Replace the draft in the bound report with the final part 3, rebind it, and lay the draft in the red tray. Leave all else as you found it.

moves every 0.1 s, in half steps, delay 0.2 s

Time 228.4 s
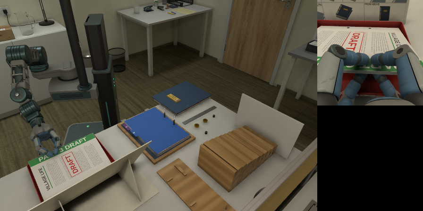C536 R380697426555549432423561482012t500484650i515500649m500515652r485500652e324618520

R501500496516502511500t500499500i501500500m500500499r500500499
R503498495514502511500t500498500i503500500m500502499r498500499
R503496495514500509500t500499500i500500501m500499499r501500499
R504496497514500509500t500498500i502500501m500500499r500500499
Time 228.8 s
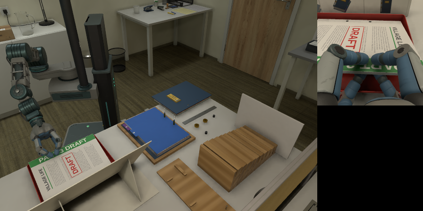C536 R380698426551558437419558487016t500483650i516500649m500517653r483500653e326616519

R503496495512500510500t500495501i505500502m500504500r495500500
R505496495512500510500t500484505i516500505m500515502r485500502
R503498495512500510500t500486505i518500506m500517503r483500503
R503498495512500510500t500485505i518500505m500524503r477500504
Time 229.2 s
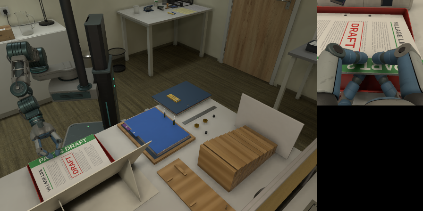C536 R380698425547567442415553492023t500479651i519500651m500521653r479500653e328614518

R502498498510500510500t500491502i511500503m500520502r480500503
R500500502512500512500t500493502i506500502m500516502r484500502
R497502505517500513500i503500501m500509501r490500501
R497502505517500513500i502500501r496500501
